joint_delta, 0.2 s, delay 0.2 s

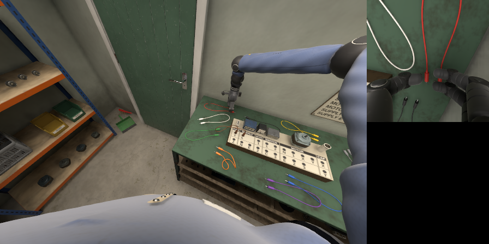R joints 96 24 -121 77 -70 8 147, 887 -224 45, -2 -12 -99, 100 -7 -1, 20, tips 0 -22 159, 15 21 160, -15 21 160. Torso joints 783. Base. Camera 132 9 752, 60 12 -79, 19 -98 0

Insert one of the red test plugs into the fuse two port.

R470487501489521478487499i500501500m500500500 B500500499
